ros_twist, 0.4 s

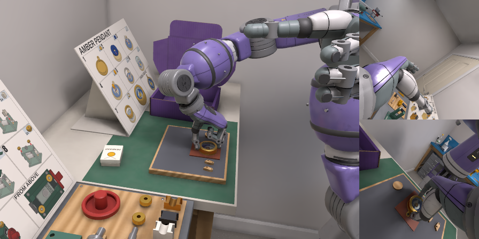R 442 -120 38, 0 0 -100, -99 -17 0, 30, tips 16 15 125, 15 77 125, 6 45 62, -10 43 56. L 434 349 458, 93 36 -2, 36 -93 -3, 96, tips 15 12 123, 21 -106 124, 4 -106 125, -13 -107 122. Base. Camera 536 660 540, -1 -88 -48, -100 -2 5

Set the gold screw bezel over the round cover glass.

right_twist: {linear: {x: -0.001, y: -0.001, z: -0.001}, angular: {x: 0.00, y: 0.00, z: -1.00}}
right_gripper: {position: 0.015}
right_thumb: {thumb_x: 0.000, thumb_y: 0.000, thumb_z: 0.000}
right_index: {index_x: 0.000, index_y: 0.000, index_z: 0.000}
right_middle: {middle_x: 0.000, middle_y: 0.000, middle_z: 0.000}
right_ring: {ring_x: 0.000, ring_y: 0.000, ring_z: 0.000}
left_twist: {linear: {x: 0.000, y: 0.000, z: 0.000}, angular: {x: 0.00, y: 0.00, z: 0.00}}
left_gripper: {position: 0.096}
left_thumb: {thumb_x: 0.000, thumb_y: 0.000, thumb_z: 0.000}
left_index: {index_x: 0.000, index_y: 0.000, index_z: 0.000}
left_middle: {middle_x: 0.000, middle_y: 0.000, middle_z: 0.000}
left_ring: {ring_x: 0.000, ring_y: 0.000, ring_z: 0.000}
cmd_vel: {linear: {x: 0.000, y: 0.000}, angular: {z: 0.000}}
